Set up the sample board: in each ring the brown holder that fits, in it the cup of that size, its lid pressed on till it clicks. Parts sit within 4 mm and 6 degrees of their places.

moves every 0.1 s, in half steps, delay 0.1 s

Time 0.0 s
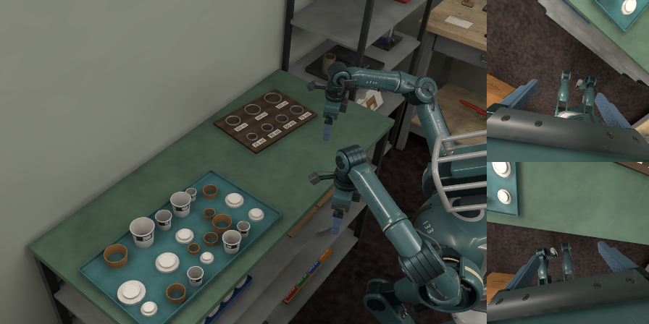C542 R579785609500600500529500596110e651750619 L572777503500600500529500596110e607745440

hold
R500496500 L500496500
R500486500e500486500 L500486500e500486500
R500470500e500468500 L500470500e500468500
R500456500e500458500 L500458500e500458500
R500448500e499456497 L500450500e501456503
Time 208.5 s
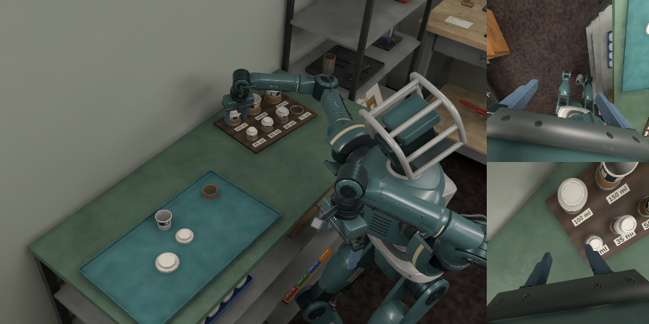C542 R497821661491597521591499541062e576773654 L560746451500600500455500589110e628714429

R465500395498478499500
R465500395498480499500
R463500394499480502500
R463500394499478502500
R464500397500478500500
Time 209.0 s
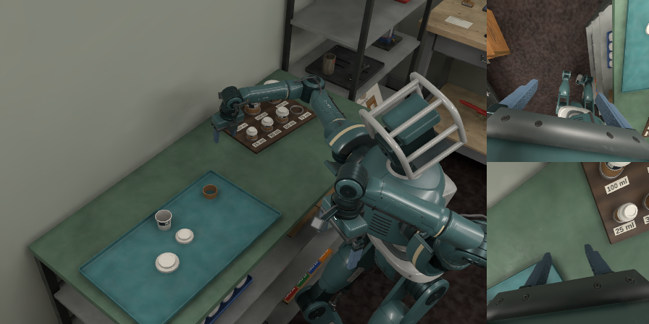C542 R487821633487597519581500558062e562774650 L559746451500600500455500589110e628714429

R463502394500478500500
R463500394498480499500
R463500394498480499500
R465500395500478500500
R463500394500478500500e433500448 Le501500498
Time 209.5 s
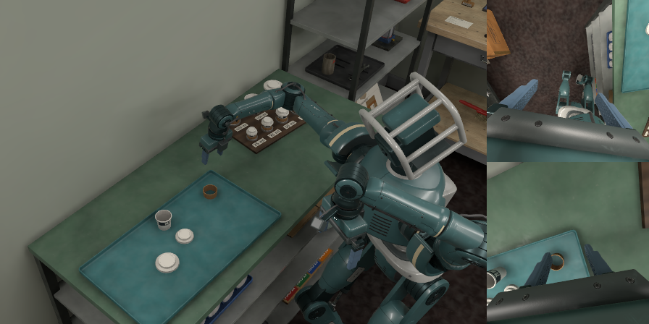C542 R477821604485598515568499573062e543777640 L559746451500600500455500589110e628714429

R464500397499480502500
R463498394499480502500
R464502392500478500500
R463500394500478500500
R465500395499478502500
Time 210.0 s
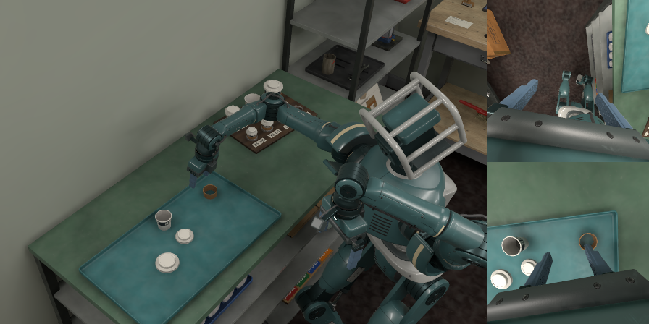C542 R467822576482598512552499585062e526777623 L559746451500600500455500589110e628714429

R465498395499480502500
R465500395500480500500
R465502395500482500500
R465502395499484502500
R465506395499486502500
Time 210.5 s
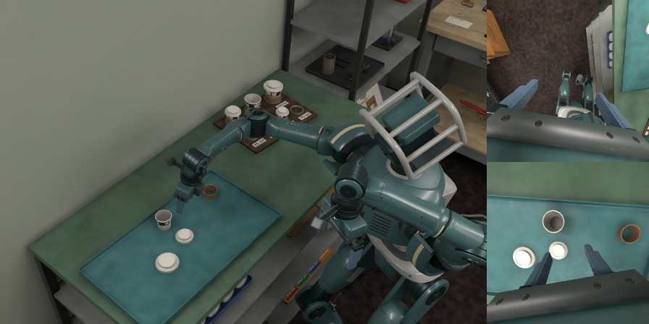C542 R457822547480598508536500593062e514777599 L559746451500600500455500589110e628714429

R464514397500488500500
R467530401500490500500
R468546406499492502500
R475558426499494502500
R482564451
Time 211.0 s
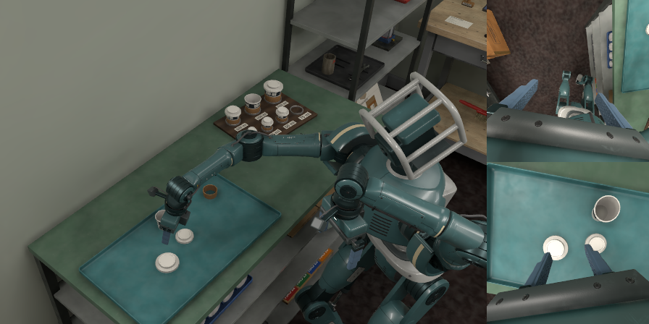C542 R448830521480598506527500596062e511779570 L559746451500600500455500589110e628714429

R489560475
R494546490
R498526496
hold
hold
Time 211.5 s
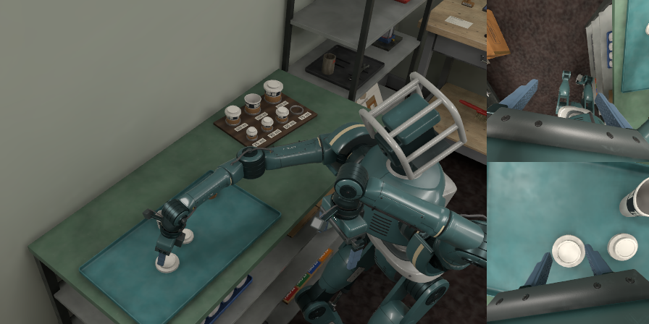C542 R446841516479598506526500596062e512784564 L559746451500600500455500589110e628714429

hold
R500508500
R500516500
R500524500
R500528500
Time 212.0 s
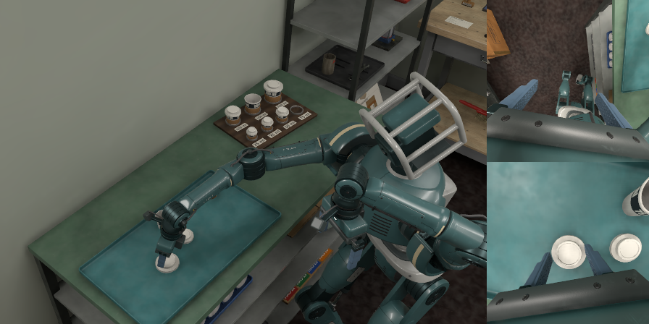C542 R446844516479598506526500596062e512784564 L559746451500600500455500589110e628714429

R501522498
R500510500
hold
hold
R500500500500500500487
hold
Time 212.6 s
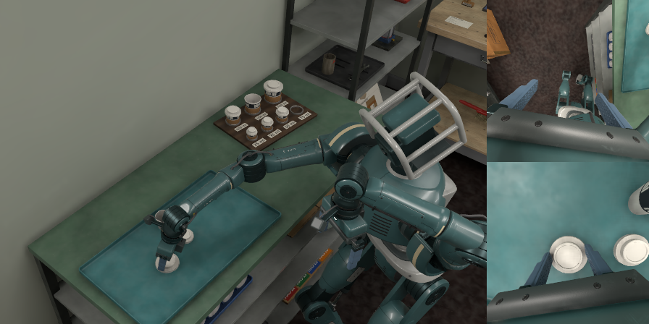C542 R446847516479598506526500596062e513786563 L559746451500600500455500589110e628714429

hold
hold
hold
hold
R500486500
R501468503
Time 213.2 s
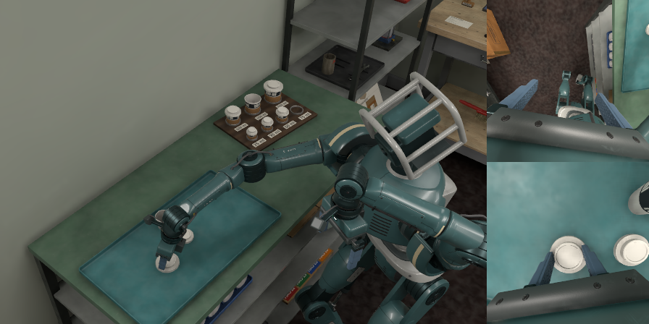C542 R446847516479598506526500596052e513786564 L559746451500600500455500589110e628714429

R505444512
R509428524
R515422547
R523428568501502498500
R529444587499506497500
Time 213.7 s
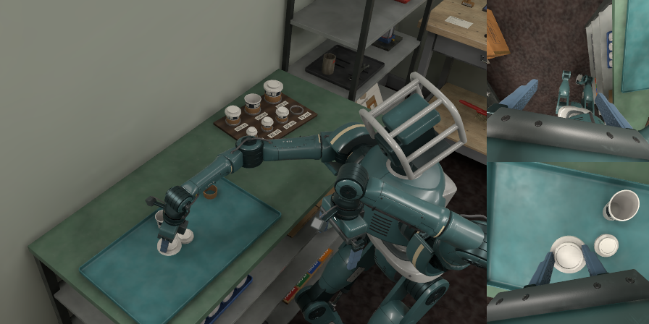C542 R450828525479598506527500596052e511778578 L559746451500600500455500589110e628714429

R533460597498508499500
R533474604500510500500
R535486605501510498500
R536494608501512498500
R536500608501514498500
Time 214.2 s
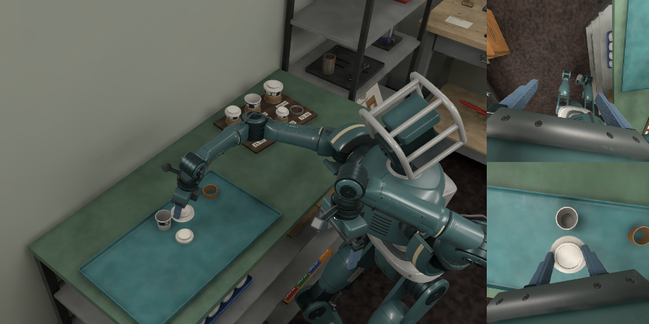C542 R459821552479598507535501594052e517777607 L559746451500600500455500589110e628714429

R535502605501516498500
R535500605501516498500
R536500608501518498500
R536500608500518500500
R535502605500518500500
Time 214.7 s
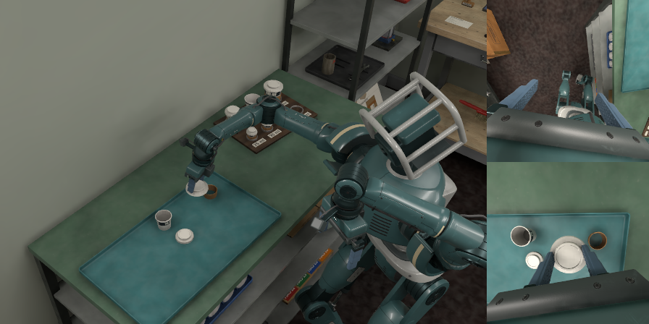C542 R468821578481598510548500588052e527777625 L559746451500600500455500589110e628714429

R535500605501516498500
R535500605501516498500
R535500605500518500500
R535500605500518500500
R535500605500516500500
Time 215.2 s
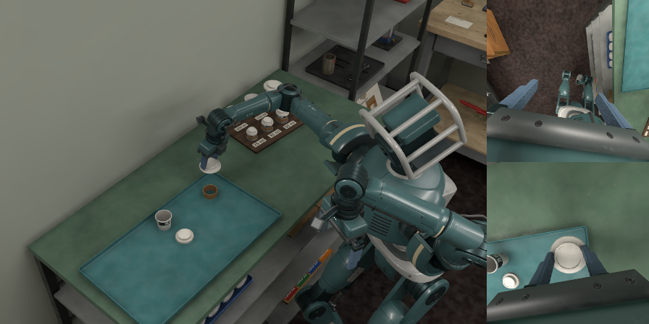C542 R479821609483598514563500578052e550775644 L559746451500600500455500589110e628714429

R535500605500516500500
R535500605501516498500
R535500605501518498500e565500528
R535500605500518500500
R537500606500518500500
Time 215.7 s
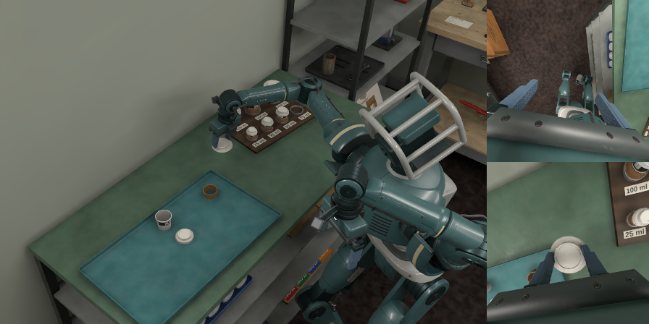C542 R488821635485598516573500568052e564774651 L559746451500600500455500589110e628714429

R535500605502516501500
R535500605502516501500
R535500605500518500500e542502508
R535500605500516500500e529504505
R535500605501516498500e526502503
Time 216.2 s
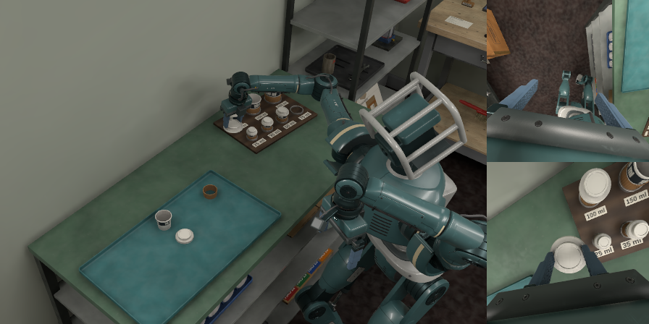C542 R499821666488598518584500555052e580774655 L559746451500600500455500589110e628714429

R535500605503514499500e520496502
R535500605502512501500e512500502
R536500603500510500500
R536500603500510500500
R535500605502508501500
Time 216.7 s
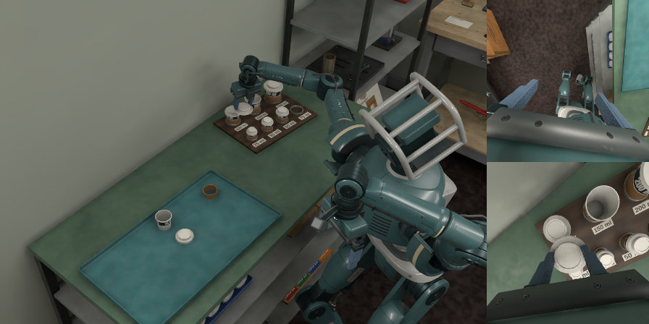C542 R509821694490598520589500545052e583773655 L559746451500600500455500589110e628714429

R532502601502506501500
R529502590
R524504576
R516504553
R509504533
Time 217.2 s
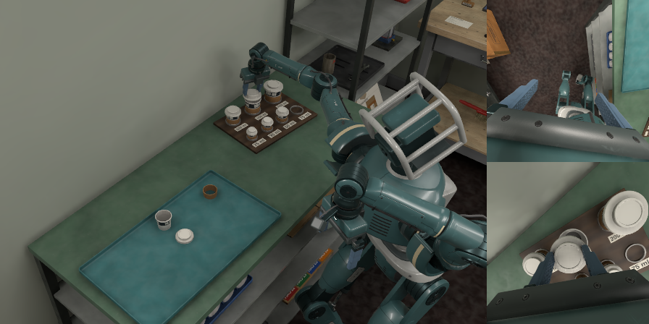C542 R517821716491597520590500543052e577773654 L559746451500600500455500589110e628714429

R503502515501500498500
hold
R500500500
hold
R501502498
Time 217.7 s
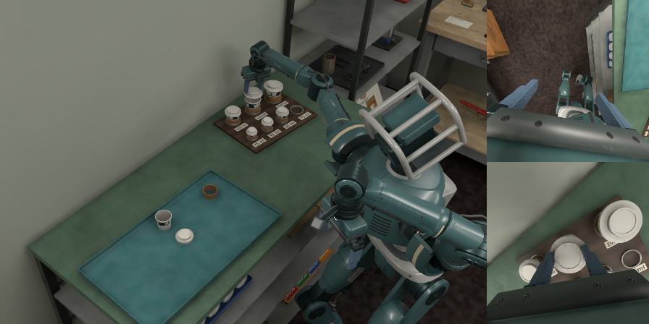C542 R517822718491597521590499543052e575773654 L559746451500600500455500589110e628714429

R499510497
R498520499
R498528499e504516500
R498530499
R500526500
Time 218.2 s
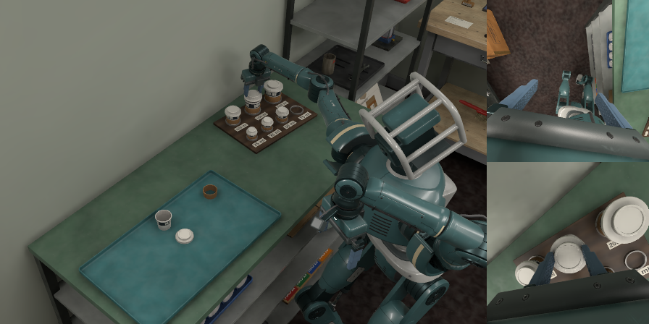C542 R517826718491597521590499543052e576775654 L559746451500600500455500590110e628714429

R500518500
R500512500
R500512500
R499518502
R499522502
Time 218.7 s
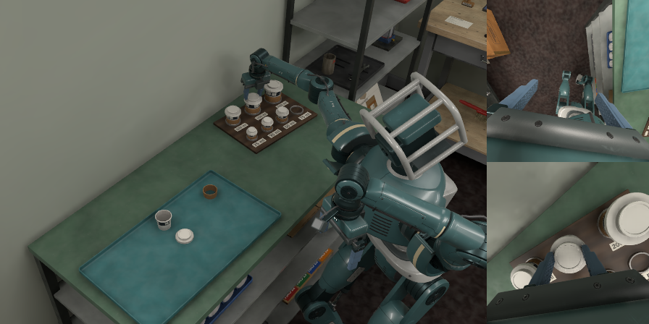C542 R517830718491597521590499543053e575776654 L560746451500600500455499589110e628714429

hold
hold
hold
R499508502
R500500500498500499513
R500498500500500500500
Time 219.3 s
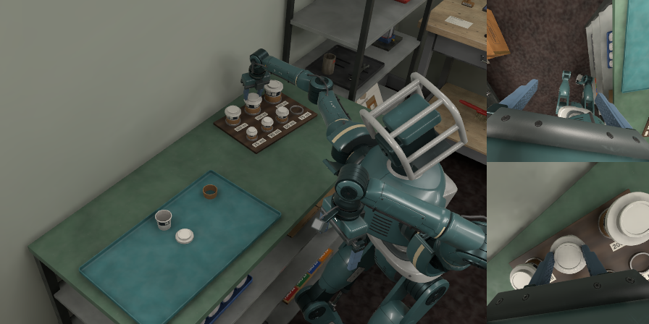C542 R517830718491597521590499543053e575776654 L560746451500600500455500589110e628714429

hold
hold
R502498501
R500486500
R499470493
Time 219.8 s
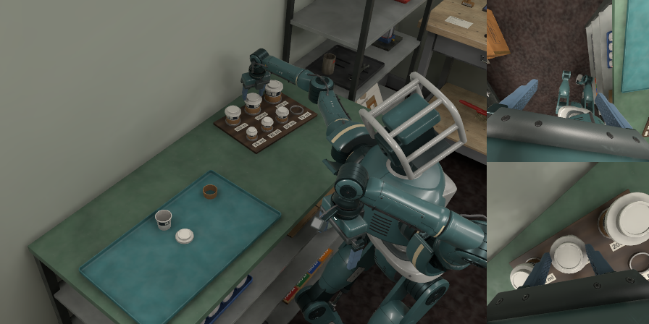C542 R517829718491597521590499543066e576776654 L559746451500600500455500589110e628714429

R489466466
R482470439500500500496
R475480414498500499500e532498504
R471488401497500498500e524502502
R468496394497500498500e515504502
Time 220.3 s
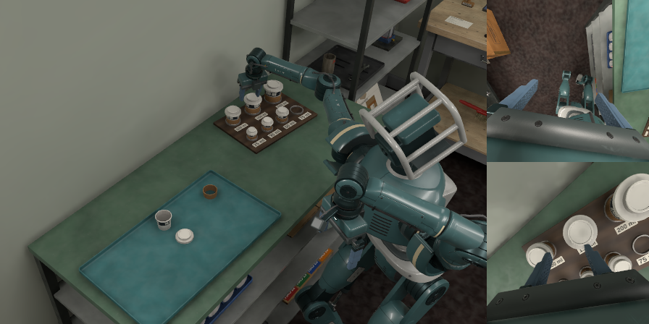C542 R512822701491598520590499543062e583774655 L560746451500600500455500589110e628714429

R468500394495500497500
R469502393492500498500
R469502393492500498500
R469502393492500498500
R469502393493500496500
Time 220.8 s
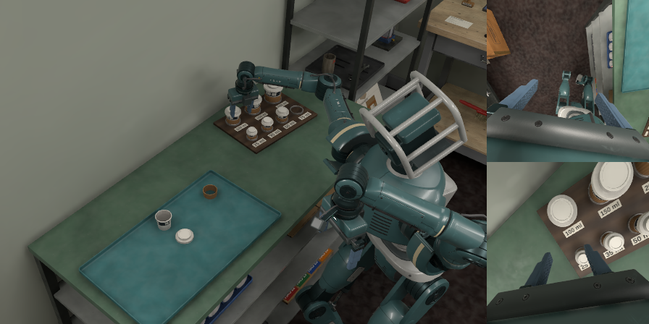C542 R504822675493598516590500543062e582773655 L559746451500600500455500589110e628713429

R471500394493500496500e462504494
R468500394493500496500e460510493
R470500395492500498500
R469500393492500498500
R471500394493500496500
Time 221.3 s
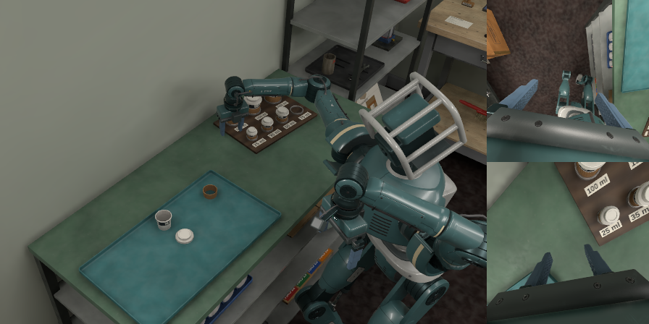C542 R495822646496599510591500542062e573774653 L559746451500600500455500589110e628714429

R469502393493500496500
R470502395492500498500
R470502395494500499500
R469506397495500497500
R469514397495500497500
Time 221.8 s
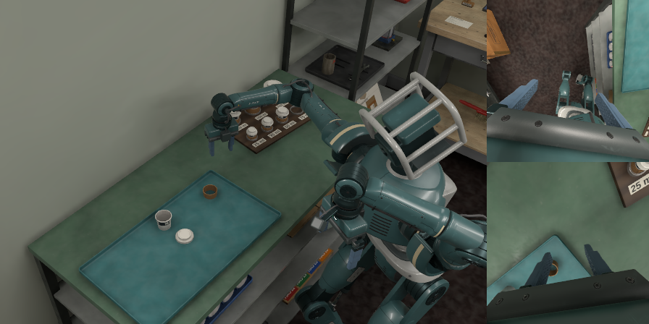C542 R486823618498600504591500542062e557775648 L559746451500600500455500589110e628714429

R469528400494500499500
R471538405
R479550428498500499500
R485556453
R492548477
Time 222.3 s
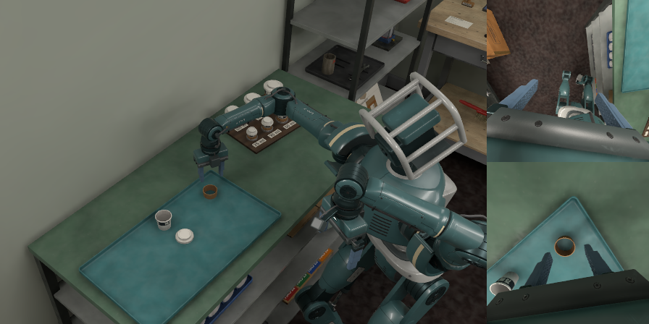C542 R479833594500600501591499542062e541778638 L559746451500600500455500589110e628714429

R498530492
R501516498
hold
hold
hold
R497510501
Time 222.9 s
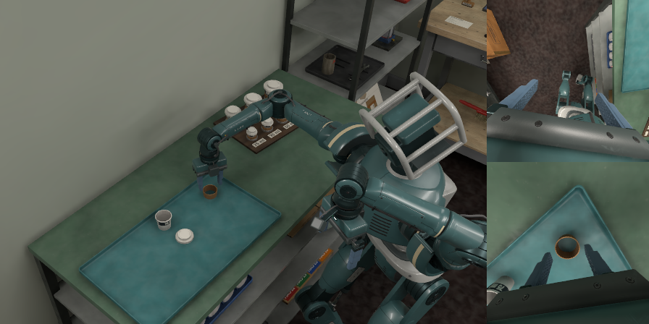C542 R478839592500600500591500542062e539779637 L559746451500600500455500589110e628714429

R497522501
R499534502e497500498
R499536502e498498499
R500526500
R500514500
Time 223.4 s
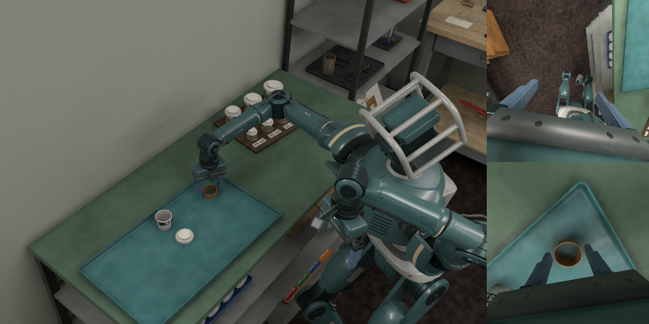C542 R478846592500600500591500542062e538779636 L559746451500600500455500589110e628714429

R500506500
hold
hold
R500500500500500500486
hold
hold
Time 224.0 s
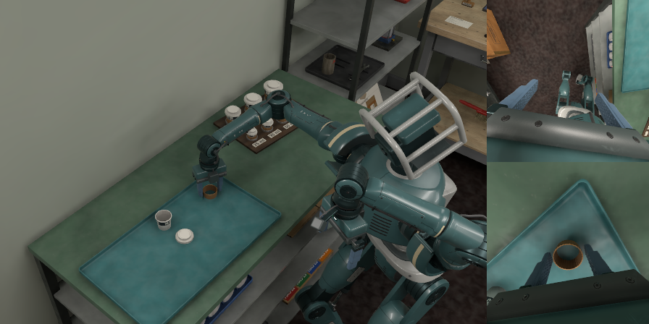C542 R478847592500600500591500542059e538780636 L559746451500600500455500589110e628714429

hold
hold
hold
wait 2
R500484500
R502468501
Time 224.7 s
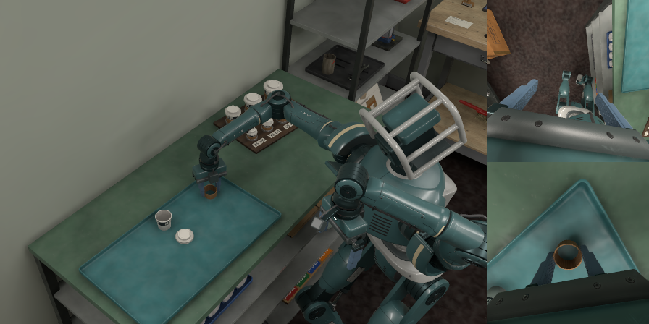C542 R478847593500600500591500542048e538779636 L559746451500600500455500589110e628714429

R504460505
hold
R501494503
hold
R500496500
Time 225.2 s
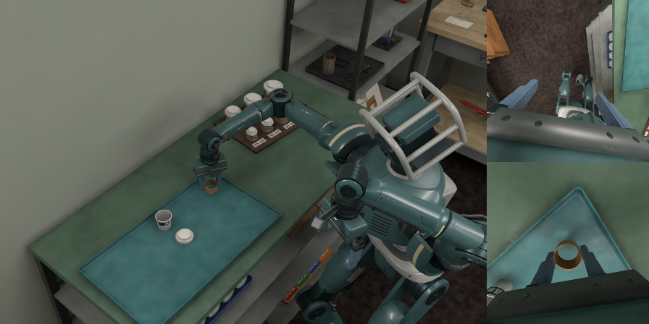C542 R478841593500600500591500542048e539779637 L559746451500600500455500589110e628714429

R502482501
R507464508
R517448523
R527440541
R541446562
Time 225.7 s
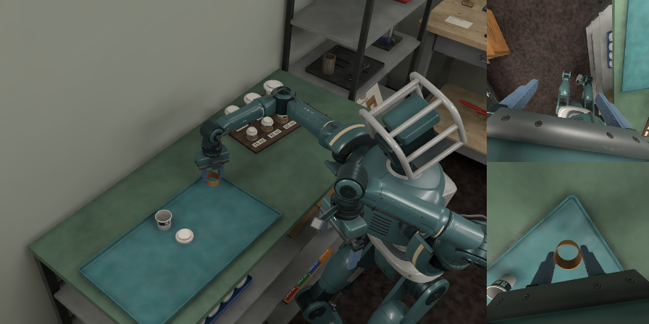C542 R481832596500600500591500542048e541777639 L559746451500600500455500589110e628714429

R553458581500502500500
R560470589500504500500
R562480590500504500500
R562490590500504500500
R561496592501504498500e587502529
